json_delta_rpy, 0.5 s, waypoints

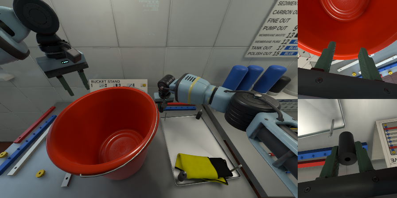R 650 -84 154, 20 2 -98, -10 99 0, 29. L 485 261 407, 0 0 -100, -71 70 0, 44. Base. Head 0 40. Camera 178 0 616, 77 0 -64, 0 -100 0

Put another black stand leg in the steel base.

{"right": {"position": {"x": 2.8, "y": -33.3, "z": -8.4}, "rotation": {"roll": 0.4, "pitch": -0.1, "yaw": 0.0}, "grip": 0.18}, "left": {"position": {"x": 0.0, "y": -0.5, "z": -0.3}, "rotation": {"roll": -0.3, "pitch": -0.1, "yaw": 0.0}}, "base": {"forward": -0.2, "left": -0.4, "turn_left": 0.0}}
